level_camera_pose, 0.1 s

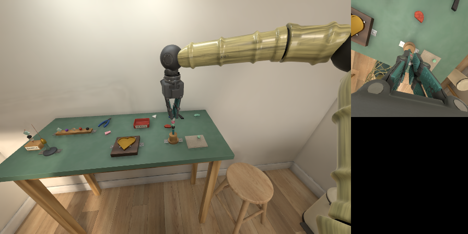R -11 302 522, 0 100 1, 96 -1 29, 10. Camera 468, 0 53 85, 100 0 0
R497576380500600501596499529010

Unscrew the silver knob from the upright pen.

R497576380500600501596500528022
